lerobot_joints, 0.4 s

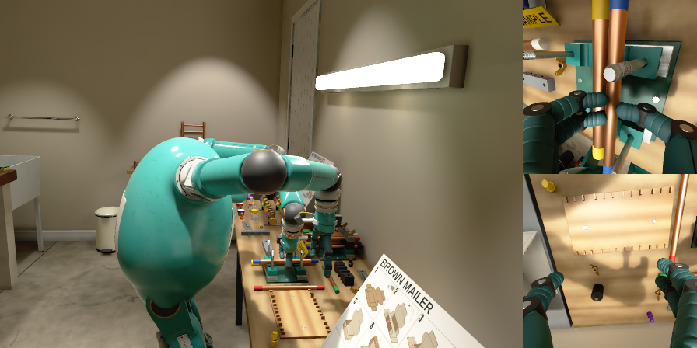R joints 76 101 -68 128 100 -78 -35, 337 -355 172, -1 0 -100, 18 98 0, 113, tips 0 -66 146, 12 64 148, -12 64 147. L joints 109 -2 -101 77 -80 91 0, 327 -77 55, 7 48 -88, -13 -87 -48, 8, tips 0 15 130, 12 -10 131, -12 -10 131. Torso joints 477. Base. Camera -98 -1307 607, 25 95 -19, 97 -25 3
{"right_j1.pos": 76.0, "right_j2.pos": 100.8, "right_j3.pos": -68.0, "right_j4.pos": 127.5, "right_j5.pos": 99.5, "right_j6.pos": -78.5, "right_j7.pos": -34.8, "right_grip.pos": 89, "right_thumb_x.pos": 0.0, "right_thumb_y.pos": -65.7, "right_thumb_z.pos": 146.2, "right_index_x.pos": 11.5, "right_index_y.pos": 63.9, "right_index_z.pos": 147.5, "right_middle_x.pos": -11.5, "right_middle_y.pos": 64.2, "right_middle_z.pos": 147.4, "left_j1.pos": 109.3, "left_j2.pos": -2.5, "left_j3.pos": -100.6, "left_j4.pos": 76.7, "left_j5.pos": -80.1, "left_j6.pos": 90.9, "left_j7.pos": -0.4, "left_grip.pos": 7, "left_thumb_x.pos": 0.0, "left_thumb_y.pos": 15.4, "left_thumb_z.pos": 129.6, "left_index_x.pos": 11.5, "left_index_y.pos": -10.1, "left_index_z.pos": 130.6, "left_middle_x.pos": -11.5, "left_middle_y.pos": -10.0, "left_middle_z.pos": 130.7, "t1.pos": 477.0, "forward.pos": 0.0, "left.pos": 0.0, "turn_left.pos": 0.0}

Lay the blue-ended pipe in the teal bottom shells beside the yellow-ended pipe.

{"right_j1.pos": 76.0, "right_j2.pos": 100.8, "right_j3.pos": -68.1, "right_j4.pos": 127.5, "right_j5.pos": 99.5, "right_j6.pos": -78.5, "right_j7.pos": -34.8, "right_grip.pos": 70, "right_thumb_x.pos": 0.0, "right_thumb_y.pos": -55.0, "right_thumb_z.pos": 145.5, "right_index_x.pos": 11.5, "right_index_y.pos": 48.1, "right_index_z.pos": 146.9, "right_middle_x.pos": -11.5, "right_middle_y.pos": 47.0, "right_middle_z.pos": 146.8, "left_j1.pos": 107.7, "left_j2.pos": -3.5, "left_j3.pos": -102.0, "left_j4.pos": 75.3, "left_j5.pos": -81.2, "left_j6.pos": 89.6, "left_j7.pos": -0.6, "left_grip.pos": 0, "left_thumb_x.pos": 0.0, "left_thumb_y.pos": 6.5, "left_thumb_z.pos": 124.3, "left_index_x.pos": 11.5, "left_index_y.pos": -3.3, "left_index_z.pos": 127.3, "left_middle_x.pos": -11.5, "left_middle_y.pos": -3.3, "left_middle_z.pos": 127.4, "t1.pos": 477.0, "forward.pos": -0.1, "left.pos": -0.1, "turn_left.pos": 0.0}
